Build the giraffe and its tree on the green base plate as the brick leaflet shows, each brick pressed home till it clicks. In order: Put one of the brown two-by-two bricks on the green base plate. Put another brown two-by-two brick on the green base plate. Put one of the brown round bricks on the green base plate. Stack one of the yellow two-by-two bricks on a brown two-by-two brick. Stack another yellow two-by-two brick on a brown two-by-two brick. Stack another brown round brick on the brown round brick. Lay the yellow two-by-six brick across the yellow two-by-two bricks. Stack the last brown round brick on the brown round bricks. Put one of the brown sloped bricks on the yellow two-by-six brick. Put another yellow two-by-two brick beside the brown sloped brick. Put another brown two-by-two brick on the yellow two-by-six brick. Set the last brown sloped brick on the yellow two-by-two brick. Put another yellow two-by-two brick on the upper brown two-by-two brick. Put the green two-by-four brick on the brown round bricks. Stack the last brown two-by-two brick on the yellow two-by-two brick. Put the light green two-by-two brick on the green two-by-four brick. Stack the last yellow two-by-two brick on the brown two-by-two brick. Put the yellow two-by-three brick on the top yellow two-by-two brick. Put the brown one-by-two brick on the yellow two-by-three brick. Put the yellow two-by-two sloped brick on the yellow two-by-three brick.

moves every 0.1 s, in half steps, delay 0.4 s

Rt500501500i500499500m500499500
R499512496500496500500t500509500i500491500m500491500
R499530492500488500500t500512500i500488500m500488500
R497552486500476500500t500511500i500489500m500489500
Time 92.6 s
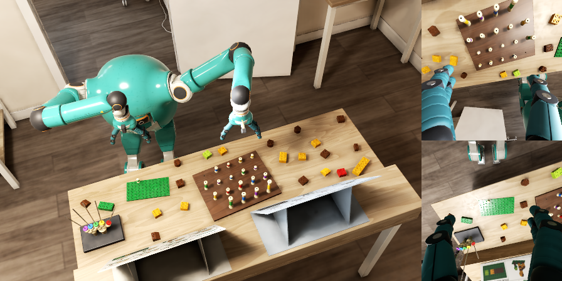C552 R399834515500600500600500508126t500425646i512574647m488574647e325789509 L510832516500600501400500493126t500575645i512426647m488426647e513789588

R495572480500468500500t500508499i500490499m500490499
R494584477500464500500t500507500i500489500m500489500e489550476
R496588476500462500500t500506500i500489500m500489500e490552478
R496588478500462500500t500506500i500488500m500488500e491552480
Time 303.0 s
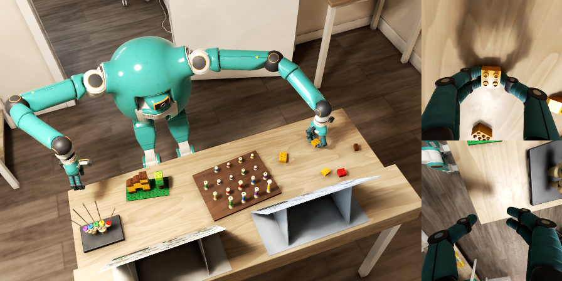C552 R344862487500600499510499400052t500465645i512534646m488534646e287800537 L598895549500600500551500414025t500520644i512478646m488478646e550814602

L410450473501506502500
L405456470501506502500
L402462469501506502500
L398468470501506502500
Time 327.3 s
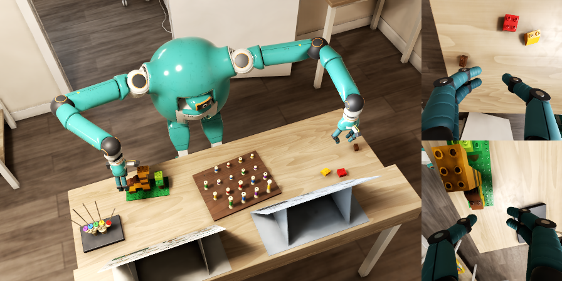C552 R391862484500600499509499400052t500465645i512534646m488534646e334801534 L626872536499600500403499474035t500527645i512474646m488474646e596800603

L529524509500510500500
L512514504
L503504503
hold
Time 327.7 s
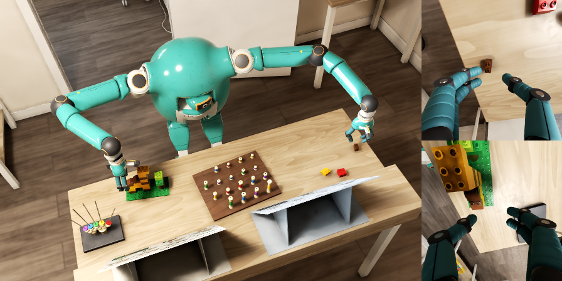C552 R391862484500600499510499400052t500465645i512534646m488534646e334801534 L641880542500600500400500494035t500527645i512474646m488474646e597806599

hold
L494518496
L488536491499502498500t500494498i500504499m500504499
L491542493t500497500i500503500m500503500
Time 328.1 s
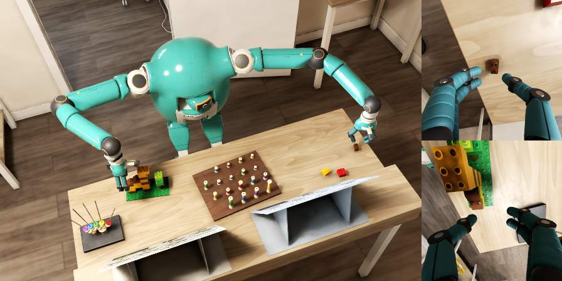C552 R391862484500600499510499400052t500465645i512534646m488534646e334801534 L645884543499600500400499498035t500527645i512474646m488474646e597809597

L497538499t500496500i500504500m500504500
L500528500t500497501i500504501m500504501
L500516500t500496500i500504500m500504500
L500506500t500496500i500504500m500504500
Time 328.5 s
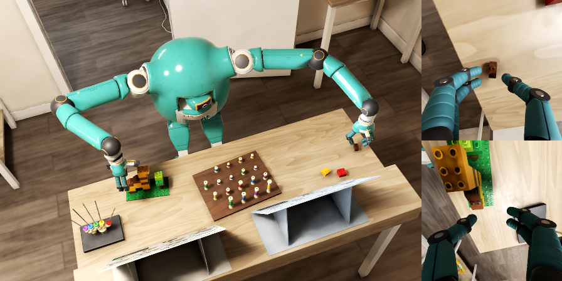C552 R391862484500600499509499400052t500465645i512534646m488534646e334801534 L644889542500600500400500499032t500525645i512476646m488476646e597810597

L500502500t500493498i500506498m500506498
Lt500498500i500503500m500503500
Lt500496500i500504500m500504500
Lt500498501
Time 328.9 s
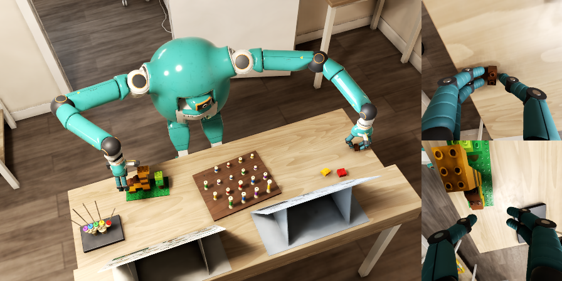C552 R391862484500600499510499400052t500465645i512534646m488534646e334801534 L643894542500600500400500499024t500521645i512480647m488480647e597812596

Lt500497501i500504501m500504501
Lt500501500i500504500m500504500
Lt500494497i500505498m500505498
Lt500482491i500512494m500512494
Lt500473486i500518491m500518491
hold
